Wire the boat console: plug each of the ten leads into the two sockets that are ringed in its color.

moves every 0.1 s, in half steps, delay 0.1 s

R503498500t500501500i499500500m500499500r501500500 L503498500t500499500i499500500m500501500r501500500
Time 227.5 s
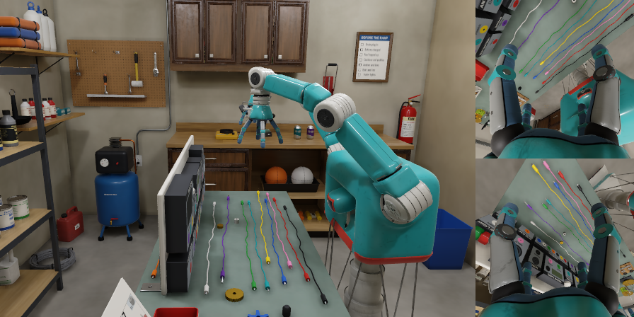C513 R521554648501600500505500400126t500427623i572500623m500572623r428500623e587526664 L519556552500600500494500600126t500573623i573500623m500427623r427500623e570525506

R502498496500502500500t500509500i491500500m500491500r509500500 L501500513511500498500t500491500i491500500m500509500r509500500
R501500492501506501500t500512500i488500500m500488500r512500500 L498504531527500495500t500488500i488500500m500512500r512500500
R498500486503508503500t500511500i489500500m500489500r511500500e497504503 L496506544540498491500t500489500i489500500m500511500r511500500
R497500484503508503500t500508499i490500499m500490499r510500499e496506504 L498500552548498487500t500491500i489500500m500511500r511500500
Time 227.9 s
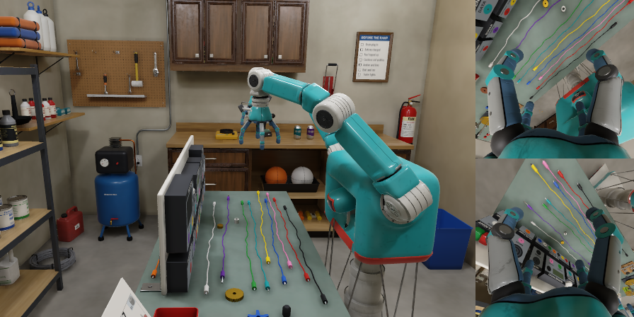C513 R521554647500600501502501400113t500437624i563500624m500563624r437500624e587526664 L519557557503599514494486599113t500563623i563500624m500437624r437500624e569525504

R500502484504510504500t500506500i490500500m500490500r510500500e497504503 L501488558553494485500t500494500i489500500m500511500r511500500
R501502483504512504500t500505500i489500500m500489500r511500500e499502501 L504476558558490484500t500495500i489500500m500511500r511500500
R501502480502512506500t500506500i488500500m500488500r512500500e499502501 L502460554561486481500t500495500i489500500m500511500r511500500
R498502480502512506500t500507500i489500500m500489500r511500500e497502500 L500448551562482477500t500494500i489500500m500511500r511500500
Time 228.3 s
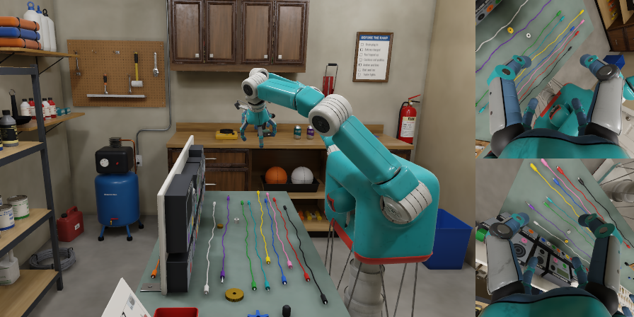C513 R520555643497600503494503400094t500444623i552500623m500552623r448500623e586526665 L519553571511584553485449584093t500555624i551500623m500449623r449500623e564526496

R498502480502512506500t500508500i489500500m500489500r511500500e496502501 L495434542564478473500t500493500i489500500m500511500r511500500
R499502477502514506500t500508500i488500500m500488500r512500500e497502500 L488418532567474467500t500492500i488500500m500512500r512500500
R500502476504514507500t500508500i488500500m500488500r512500500e497500500 L482408516567470464500t500491500i488500500m500512500r512500500
R500502476502514509500t500508500i488500500m500488500r512500500e499500501 L476402500565468461500t500491500i488500500m500512500r512500500
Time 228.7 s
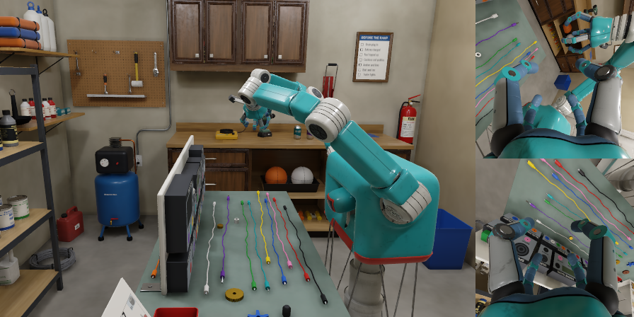C513 R520556638493600506484505401072t500454623i539500624m500539624r461500624e585527665 L516537580512545588458422546073t500547624i539500624m500461624r461500624e560528484

R503502476501516510500t500511500i487500500m500487500r513500500e499502501 L467398481562466456500t500489500i487500500m500513500r513500500
R503502476501516510500t500512500i489500500m500489500r511500500e496506504 L457402463560464450500t500488500i488500500m500512500r512500500
R502500475501516510500t500512500i494500500m500494500r506500500e496504501 L448410444557462447500t500487500i494500500m500506500r506500500
R502500475501516510500t500513500i495500500m500495500r505500500e497502500 L443418430554462444500t500487499i495500499m500505499r505500499
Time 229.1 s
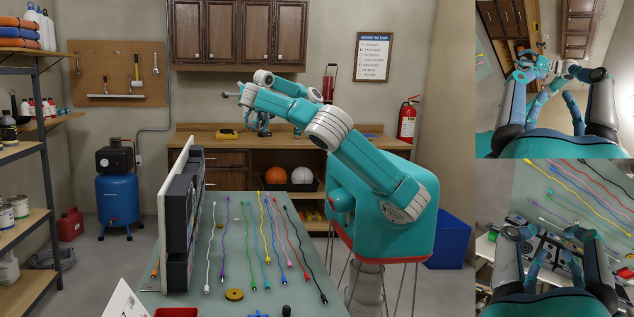C513 R519557633486599509472504404046t500466623i526500624m500526624r474500624e585527665 L507515574493498600426434494046t500534624i525500624m500475624r475500624e557531470

R503500473499514511500t500505498i492500497m500492497r508500497e497504503 L441436416552462441500t500495498i491500497m500509497r509500497
R504500475498516513500t500514494i476500489m500476489r524500489e498504504 L442452404546464438500t500486494i477500489m500523489r523500489
R504500475498516513500t500503500i496500499m500496499r504500499 L447474398539466436500t500497500i496500499m500504499r504500499
R504498475498516513500t500511496i488500494m500488494r512500494 L454494394536466436500t500489496i489500494m500511494r511500494
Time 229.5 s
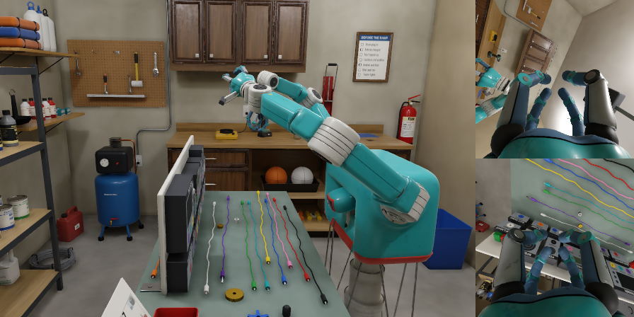C513 R520558627479597510460501408020t500478620i512500619m500512619r488500619e584528665 L493502554459473587413482454020t500521620i512500619m500488619r488500619e557537454

R506496473496514514500t500497503i512500505m500512505r488500505 L465512392532468434500t500503503i512500505m500488505r488500505
R507498475495514512500t500498502e500504503 L475530394525470435500
R508498476495514512500e497506505 L490544399519472437500t500505503
R507498478495514512500i506500502m500506502r494500502 L506556404517472437500
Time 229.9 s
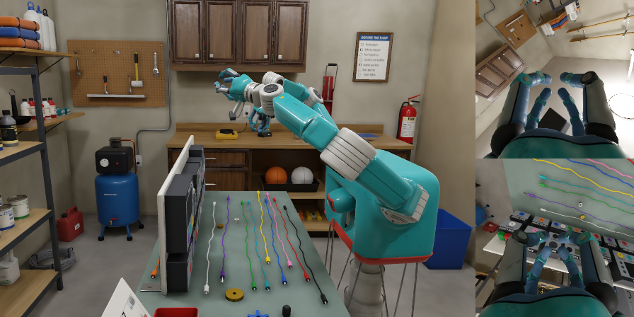C513 R520558621471595510450494413026t500479622i518500622m500518622r482500622e585528665 L486507530428484568432535436026t500521622i518500622m500482622r482500622e561541440

R507498478494514514500 L520564408511474440500
R508496476494514514500 L531572411505476442500
R508496479492514512500e500504503 L545576418501478443500
R508496479492512512500e496506504 L554578422498480446500
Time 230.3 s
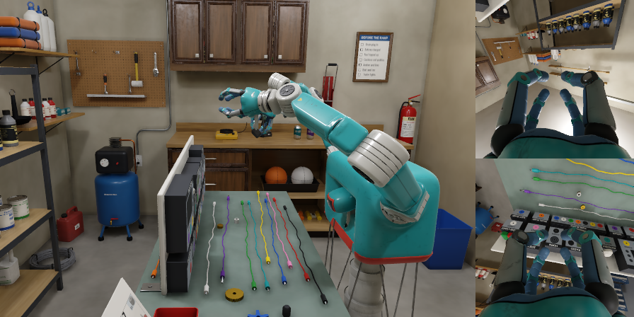C513 R522558616462592510442485420030t500478623i522500623m500522623r478500623e586527666 L491524509416515552468564430030t500522623i522500623m500478623r478500623e573540427

R507498481492510512500e498504504 L561576427494480451500
R508496482492510512500e500502503 L569574430490480453500
R509496484491510511500e500504503 L575570434487482455500
R508496485492510509500e500504503 L576564435485482459500
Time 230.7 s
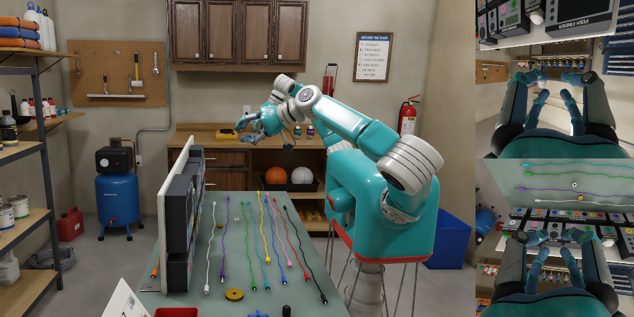C513 R523557612455589508438475426030t500478623i522500623m500522623r478500623e585528666 L505542493421548538504566425030t500522623i522500623m500478623r478500623e585541418

R508496485492510509500e499504501 L573560438485484465500
R508496485492508509500e501502501 L571554442482484468500
R508496488494506508500e504500502 L567544449483486472500
R505496490493506507500e506498500 L562536456484488476500
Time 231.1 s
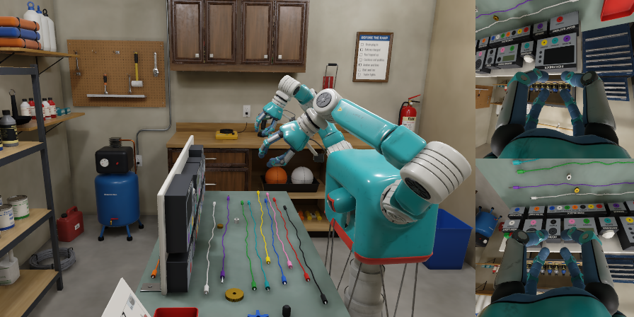C513 R524557609449586506435466432030t500478623i522500623m500522623r478500623e585529667 L522556480433571522530553420030t500522623i522500623m500478623r478500623e595543413

R505498493496504504500 L543524467488492484500
L521510484495496491500
L506502498497498497500
L500498500
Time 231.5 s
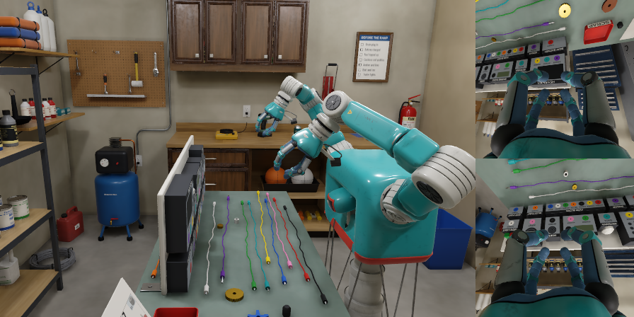C513 R525557608447585505434463435030t500478623i522500623m500522623r478500623e586529667 L530561474440579514539544419030t500522623i522500623m500478623r478500623e600545411

R501496499
R501496499
hold
hold
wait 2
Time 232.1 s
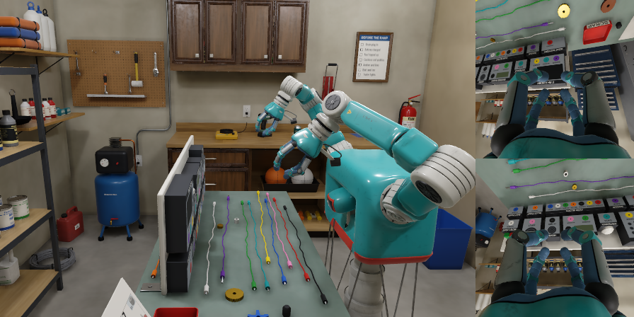C513 R525557608447585505434463434030t500478623i522500623m500522623r478500623e586528667 L530561474440579513539544419030t500522623i522500623m500478623r478500623e599545411

R503496500 L503496500
L503494500
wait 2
L501500501
R500508506497506500500 L501506501501494499500
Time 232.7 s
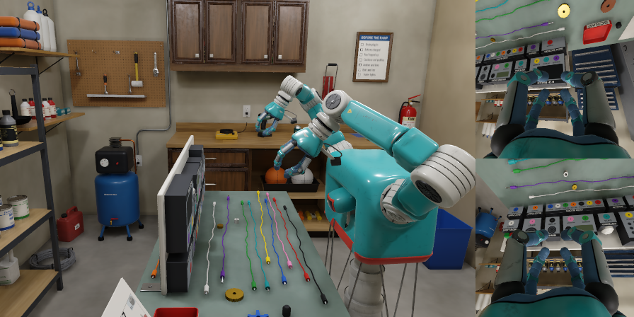C513 R525557608447585505434463434030t500478623i522500623m500522623r478500623e586528667 L530560474440579513539544419030t500522623i522500623m500478623r478500623e599544411

R498520513497512500500 L499516501503488497500
R492542524496520496500 L493536504505476493500
R487562533495530494500 L488554505506464492500
R482578543492538494500 L486568505509456489500
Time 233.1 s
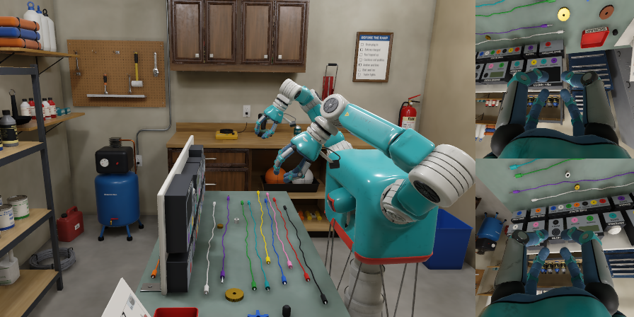C513 R524562610449586508428463441030t500478623i522500623m500522623r478500623e586530668 L529565474440580509548544424030t500522623i522500623m500478623r478500623e598544411

R480586550491544492500 L486574505511452488500
R480590550491544492500e488522513 L484578506511448488500
R480592550491544492500e488520511 L484578506509448489500
R481592551491546492500 L484578506511448488500
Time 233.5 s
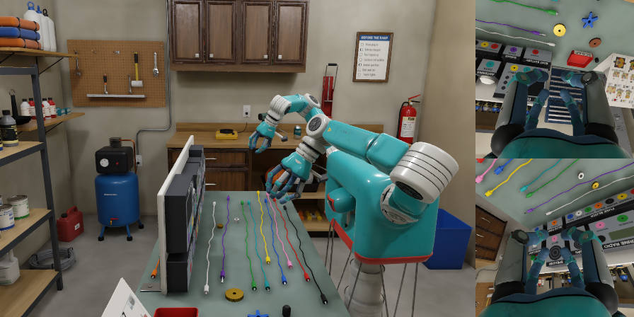C513 R520581621458589517412464469030t500478623i522500623m500522623r478500623e583535672 L526581475447585494575543450030t500522623i522500623m500478623r478500623e589544415

R481592551491546492500 L484578506511448488500
R480590550491544492500 L484578506511448488500e446506532
R480590550492544491500 L484578506511448488500
R481590551491544492500 L484576506511448488500
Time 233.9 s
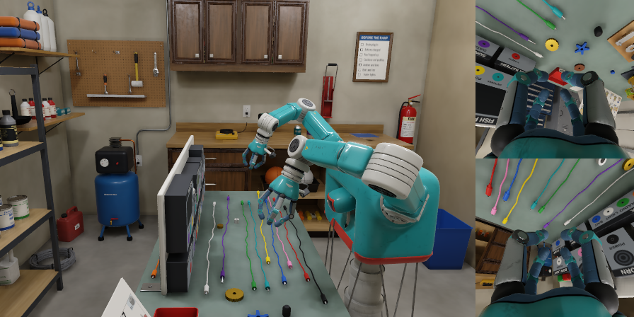C513 R516602632471593523405470505030t500478623i522500623m500522623r478500623e579541674 L522600476460590482592538487030t500522623i522500623m500478623r478500623e576545421

R481588551491542492500e476522500 L484576503511448488500
R482582548492540494500e473528500 L484578503509448489500
R483574544492538494500e473538505 L484578503509448489500
R485568543492536494500 L484576506511448488500
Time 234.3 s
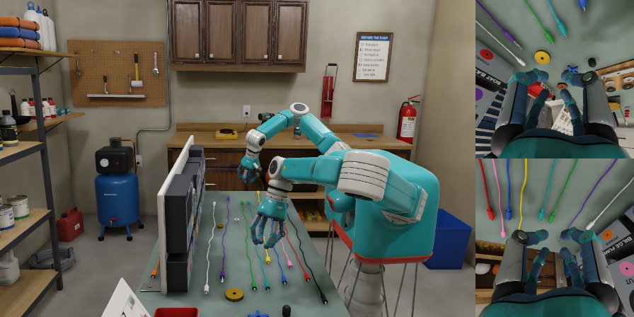C513 R512622643485596524410477537030t500478623i522500623m500522623r478500623e572547674 L519618476477594476592529527030t500522623i522500623m500478623r478500623e565551427

R486560542493532495500 L484576506511450488500
R488550535496526496500 L484568503509456489500
R491542532496522496500 L489558502509460492500
R494526521496516498500 L493540501506472495500
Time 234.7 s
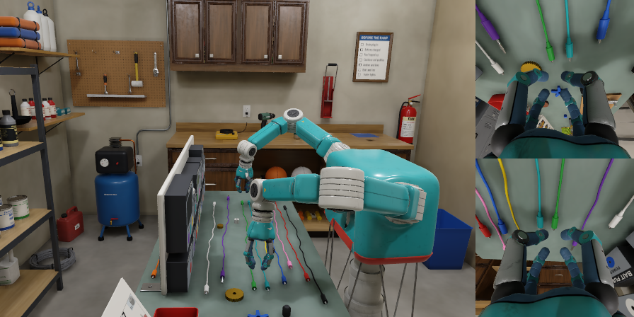C513 R508637652496598521421484560030t500478623i522500623m500522623r478500623e567554674 L515635477495597477577518561030t500522623i522500623m500478623r478500623e556560432

R498514513497508500500 L497522500503484497500
R500504506500504500500 L500508500e495500507
hold
L501496501500500500500
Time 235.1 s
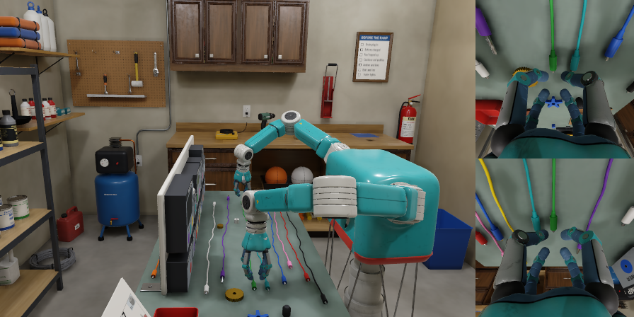C513 R507641655499598520426486566030t500478623i522500623m500522623r478500623e566556674 L514642478501598480568514572030t500522623i522500623m500478623r478500623e554564433

hold
hold
R503504492 L499502508
R504512483 L500510518
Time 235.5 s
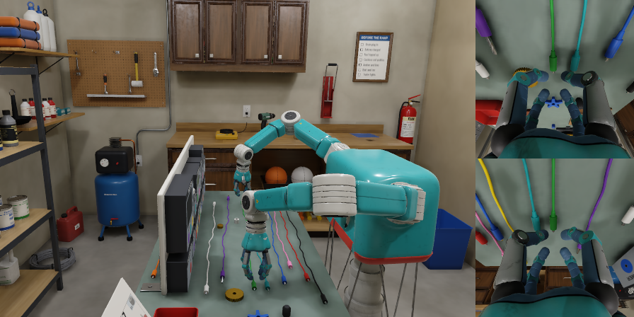C513 R507641655499598520427486566030t500478623i522500623m500522623r478500623e565556674 L514642478501598480568514572030t500522623i522500623m500478623r478500623e553563434

R504526475 L498524528
R506536471 L498534531
R503538479 L499538523
R502532490 L501532513501500501500
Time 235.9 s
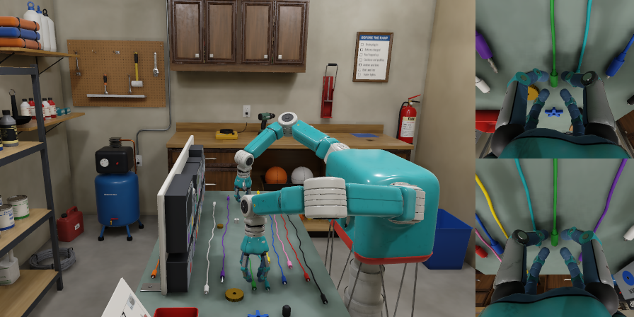C513 R508648650499598520426486566030t500478623i522500623m500522623r478500623e562557672 L513648484501598480568514572030t500522623i522500623m500478623r478500623e550567438

R502520496e489506494 L501520504
R501508499e492502494 L501508501
R500504500e497500497
hold
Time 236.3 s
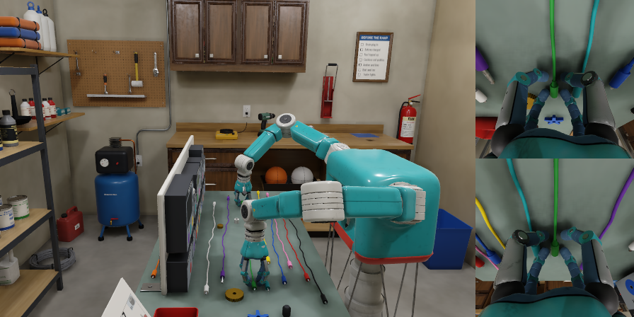C513 R508652649499598520427486566029t500479623i522500623m500522623r478500623e559559670 L513652485501598481568514572029t500521622i521500623m500478623r478500623e548570440

Rt500498501 Lt500502501i501500501
R501502501500502500500
Rt500497501i502500501 Lt500502502i502500501
Lt500503502
Rt500496502
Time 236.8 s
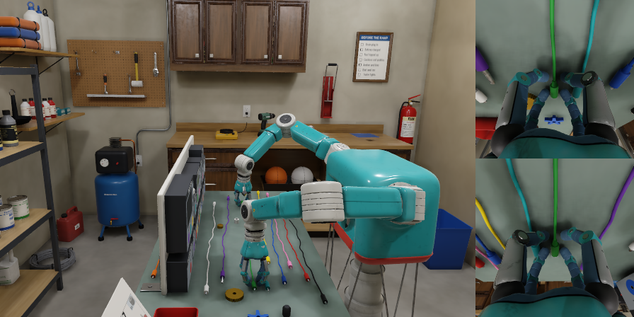C513 R508652649499598520427486567029t500479622i521500623m500522623r478500623e559559670 L513652485501598481568514572029t500521623i521500623m500478623r478500623e548570439

hold
Rt500501501i497500500m500496500r504500500 Lt500504502i503500501
Rt500503501i496500500 L500502500
R500500500t500504500m500495500r505500500 L500498503t500498501i498500501m500503500r503500500
Rt500504500i496500500m500495500r505500500 L500498503499502501500t500496500i496500500m500504500r504500500
Rt500504500i496500500m500495500r505500500 Lt500495500i495500500
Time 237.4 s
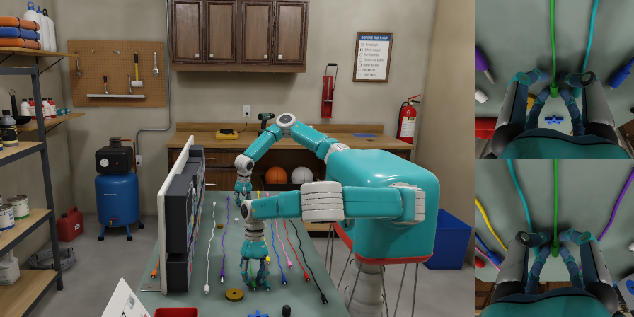C513 R508652648499598520427486567022t500483623i518500623m500518623r482500623e559559670 L513651485501598481568514572027t500520623i521500623m500479623r479500623e548570440

Rt500504500i496500500m500495500r505500500 Lt500495500i494500500m500504500r504500500
Rt500504501i496500501m500499500r500500499 Lt500495500i495500500m500504500r504500500
Rt500504500i495500500m500500499r500500499 Lt500495500i495500500m500504500r504500500
Rt500504500i495500500 Lt500495500i495500500m500504500r504500500
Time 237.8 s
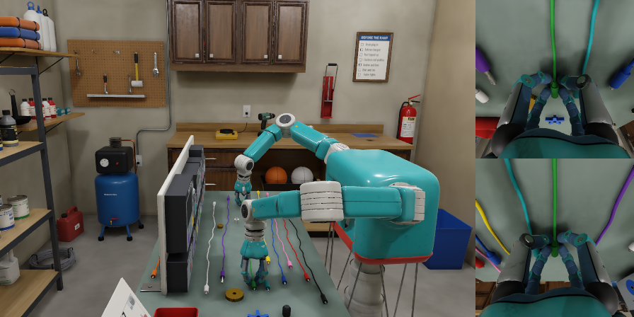C513 R508652649499598520427486567015t500488623i514500623m500516624r484500623e559559670 L513651485500598480568514572017t500514623i515500623m500483623r483500623e548570440

Rt500505500i494500500 Lt500495500i495500500m500499500r499500500
Rt500502500i495500500 Lt500498500i495500500m500499500r499500500
Ri498500498m500498499r502500499 Li498500499m500502499r501500499
Rt500508495i488500493m500488495r512500495 Lt500492496i489500494m500512495r512500495
